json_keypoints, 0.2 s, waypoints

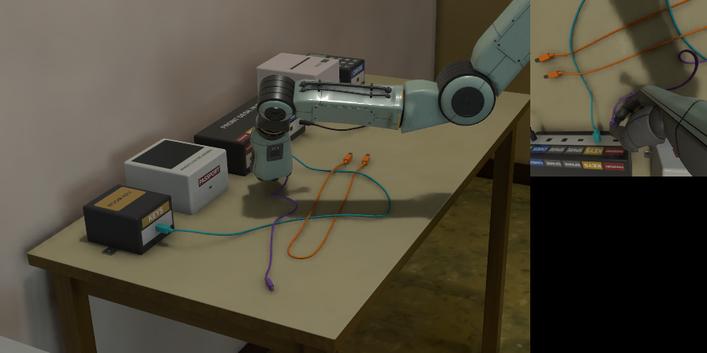R 677 -268 59, 21 -93 -31, -9 30 -95, 0, tips 29 60 144, 28 82 152, 7 49 77, -13 45 71. Base. Camera 746 1461 805, -3 -91 -42, -100 6 -5
{"arm": {"points": [652.1, -157.1, 96.5, 678.0, -271.3, 68.7, 676.3, -265.4, 49.7], "thumb": [29.2, 60.3, 143.5], "index": [27.8, 81.8, 151.7], "middle": [6.9, 48.7, 77.1], "ring": [-13.4, 45.2, 70.6]}, "base": [0.0, 0.0, 0.000]}

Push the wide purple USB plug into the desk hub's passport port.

{"arm": {"points": [658.3, -164.2, 87.3, 684.6, -278.5, 60.4, 682.9, -272.7, 41.3], "thumb": [29.8, 66.5, 140.7], "index": [27.1, 72.1, 149.7], "middle": [6.9, 48.7, 77.0], "ring": [-13.5, 45.0, 70.4]}, "base": [0.1, 0.0, 0.000]}
